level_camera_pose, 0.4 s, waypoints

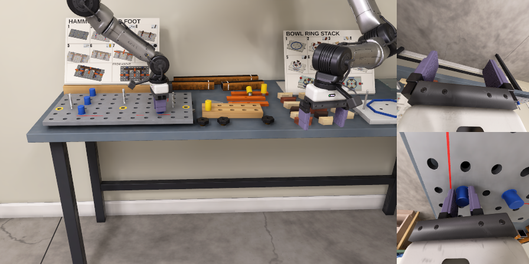R -146 537 1330, 0 100 0, -30 0 95, 24. L 334 414 918, 0 100 0, -98 0 -20, 94. Base. Camera 593, 0 44 90, 100 0 0
R463634582500600500470500595024 L584603480500600500402500480094 B500500500

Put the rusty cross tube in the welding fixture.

R463634583500600500470500595037
